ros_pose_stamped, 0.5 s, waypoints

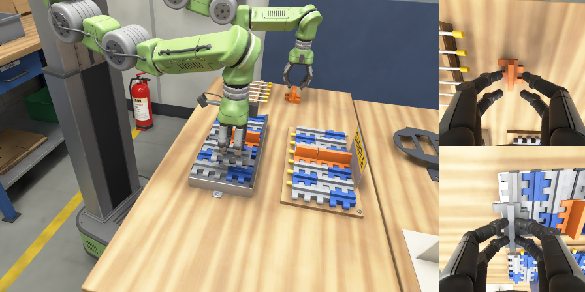R 620 -197 979, 0 0 -100, -24 97 0, 7, tips 19 -12 145, 18 11 145, -18 12 145, -18 -11 145. L 612 408 924, -1 0 -100, 96 28 -1, 32, tips 19 24 147, 18 -24 146, -18 -23 146, -18 24 146. Base. Camera 877 -775 1434, -37 73 -58, 88 47 3
right_pose: {position: {x: 0.6197, y: -0.1971, z: 0.9786}, orientation: {x: -0.123, y: 0.992, z: -0.002, w: 0.001}}
right_gripper: {position: 0.0071}
right_thumb: {thumb_x: 0.0185, thumb_y: -0.0120, thumb_z: 0.1453}
right_index: {index_x: 0.0184, index_y: 0.0112, index_z: 0.1448}
right_middle: {middle_x: -0.0184, middle_y: 0.0116, middle_z: 0.1453}
right_ring: {ring_x: -0.0184, ring_y: -0.0114, ring_z: 0.1454}
left_pose: {position: {x: 0.6122, y: 0.4080, z: 0.9238}, orientation: {x: -0.602, y: -0.799, z: 0.003, w: 0.002}}
left_gripper: {position: 0.0319}
left_thumb: {thumb_x: 0.0185, thumb_y: 0.0240, thumb_z: 0.1466}
left_index: {index_x: 0.0184, index_y: -0.0239, index_z: 0.1464}
left_middle: {middle_x: -0.0184, middle_y: -0.0234, middle_z: 0.1461}
left_ring: {ring_x: -0.0184, ring_y: 0.0236, ring_z: 0.1461}
base: {forward: 0.0000, left: 0.0000, turn_left: 0.000}

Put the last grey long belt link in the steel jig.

right_pose: {position: {x: 0.6136, y: -0.1376, z: 0.9446}, orientation: {x: -0.126, y: 0.992, z: -0.001, w: 0.001}}
right_gripper: {position: 0.0000}
right_thumb: {thumb_x: 0.0184, thumb_y: -0.0040, thumb_z: 0.1421}
right_index: {index_x: 0.0184, index_y: -0.0007, index_z: 0.1391}
right_middle: {middle_x: -0.0184, middle_y: -0.0018, middle_z: 0.1399}
right_ring: {ring_x: -0.0184, ring_y: 0.0019, ring_z: 0.1401}
left_pose: {position: {x: 0.6121, y: 0.4081, z: 0.9234}, orientation: {x: -0.602, y: -0.799, z: 0.003, w: 0.002}}
left_gripper: {position: 0.0316}
left_thumb: {thumb_x: 0.0185, thumb_y: 0.0233, thumb_z: 0.1468}
left_index: {index_x: 0.0184, index_y: -0.0238, index_z: 0.1465}
left_middle: {middle_x: -0.0184, middle_y: -0.0227, middle_z: 0.1461}
left_ring: {ring_x: -0.0184, ring_y: 0.0237, ring_z: 0.1461}
base: {forward: 0.0001, left: 0.0000, turn_left: 0.000}
